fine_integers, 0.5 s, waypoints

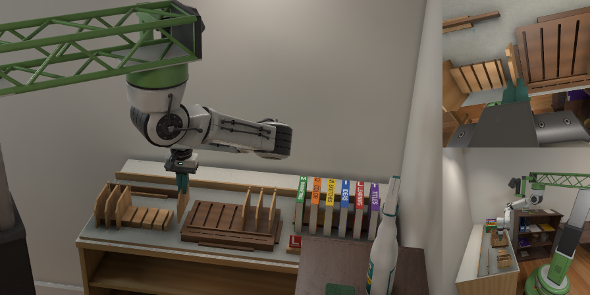R 524 347 142, 0 0 -100, 79 -61 0, 5. Base. Camera -151 -1291 1260, 39 79 -48, 89 -45 0
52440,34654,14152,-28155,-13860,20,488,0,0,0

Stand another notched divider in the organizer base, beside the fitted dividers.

62650,28281,14217,-28176,-13862,20,0,3,-5,0
